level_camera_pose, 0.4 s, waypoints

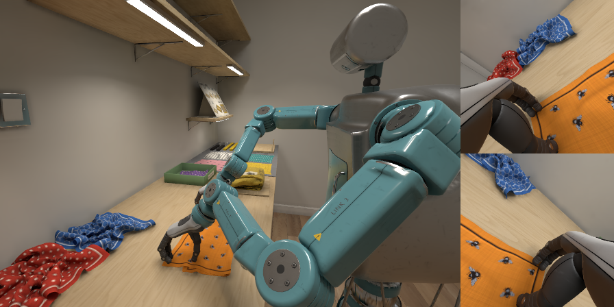R -84 424 837, -2 100 1, -92 -2 38, 52, tips 15 13 124, 21 80 125, 4 80 125. L -130 424 559, -2 100 0, 100 2 -3, 52, tips 15 -13 124, 21 -80 126, 4 -80 125. Base. Camera 1220, 0 22 98, 100 -1 0
R479606459498600501408498538052t500500500i500500500m500500500 L468606390498600500600502497052t500500500i500500500m500500500 B500500500

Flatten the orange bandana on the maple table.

R479607459498600501408498538050t501502500i500499500m500499500 L468607390498600500600502497050t500498500i500502500m500502500
